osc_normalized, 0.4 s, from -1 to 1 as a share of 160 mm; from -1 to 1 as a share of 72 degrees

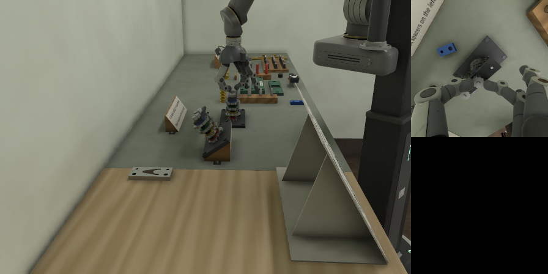R 431 267 124, 0 1 -100, -15 -99 -1, 18, tips 0 -24 159, 30 94 176, 0 18 161, -30 99 175. Base. Camera -601 1374 552, 68 -63 -38, -69 -73 -3

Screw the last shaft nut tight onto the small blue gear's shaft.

[-0.010, 0.002, 0.000, 0.002, 0.002, -0.623, 0.96, 0.000, 0.000, 0.000, 0.000, 0.000, 0.000, 0.000, 0.000, 0.000, 0.000, 0.000, 0.000, 0.000, 0.000, 0.000]
